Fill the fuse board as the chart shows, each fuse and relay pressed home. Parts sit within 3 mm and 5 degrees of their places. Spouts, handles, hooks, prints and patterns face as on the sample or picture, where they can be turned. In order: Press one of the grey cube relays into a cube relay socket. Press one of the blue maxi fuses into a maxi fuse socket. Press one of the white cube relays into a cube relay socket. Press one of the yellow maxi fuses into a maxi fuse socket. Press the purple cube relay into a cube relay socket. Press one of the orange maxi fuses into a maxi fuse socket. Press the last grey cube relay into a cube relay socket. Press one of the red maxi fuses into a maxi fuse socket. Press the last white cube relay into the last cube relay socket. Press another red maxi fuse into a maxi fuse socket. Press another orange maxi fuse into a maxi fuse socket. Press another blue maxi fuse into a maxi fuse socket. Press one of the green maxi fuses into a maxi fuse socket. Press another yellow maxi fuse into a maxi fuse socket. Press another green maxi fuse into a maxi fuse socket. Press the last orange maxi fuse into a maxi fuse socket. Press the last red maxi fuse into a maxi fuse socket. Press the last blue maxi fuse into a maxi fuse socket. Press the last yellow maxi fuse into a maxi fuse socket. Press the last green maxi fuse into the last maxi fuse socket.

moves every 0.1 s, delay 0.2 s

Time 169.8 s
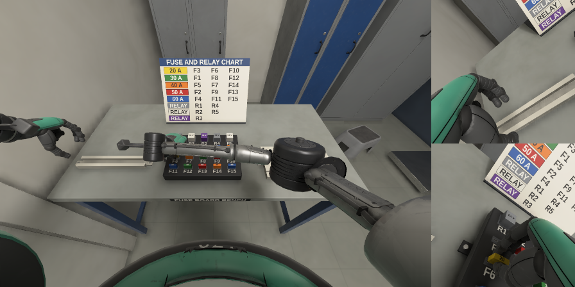C550 R459626341500600504507496600005t514536624i524555625m506556624r490543556l478542551e541572297 L388596328501600501499501400047t515485624i524422626m507422625r490460566l478461560e379569222 E500549

R500505500t503519493i498491496m499492496r500499501
R501509499t505528488i497486494m499487494
R501511499t505528487
R501513499t505528487r499501500
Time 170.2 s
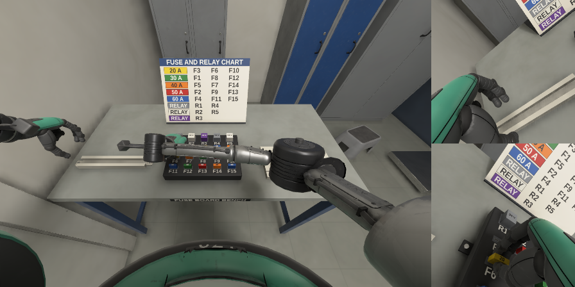C550 R459627341500600505507495600004t514536624i524555625m506556624r490543556l478542551e541573297 L388596328501600501499501400047t515485624i524422626m507422625r490460566l478461560e379569222 E500549

R501512500i496486494
Rt504528487r500501499
R500506500
R500502500e499497502
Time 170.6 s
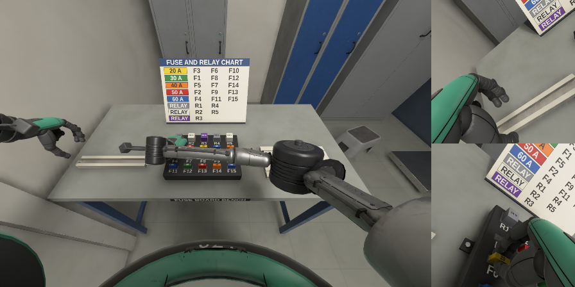C550 R459629341500600505507495600003t514538623i524555625m506556624r490543556l478541551e540574297 L388596328501600501499501400047t515485624i524422626m507422625r490460566l478461560e379569223 E500549

R499499501
R499497501
hold
hold
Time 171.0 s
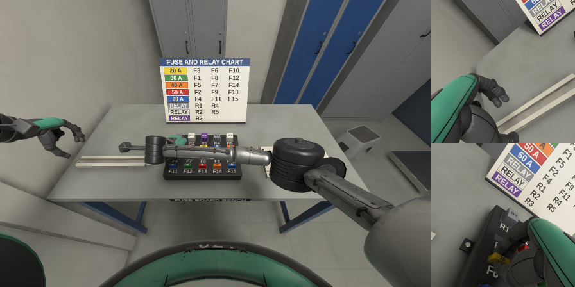C550 R459628341500600504507495600003t514537623i523555625m506556625r490543556l478541551e541573297 L388596328501600501499501400047t515485624i524422626m507422625r490460566l478461560e379569222 E500549

Rt503522491i498489495m499490495
R499499500t501508498i499496499m500496499
R499498500t500499500i500501500m500501500
R500497500t500499500i500502500
R501490500t500499500i500502500m500502500
R505484500t500499500i500502500m500502500
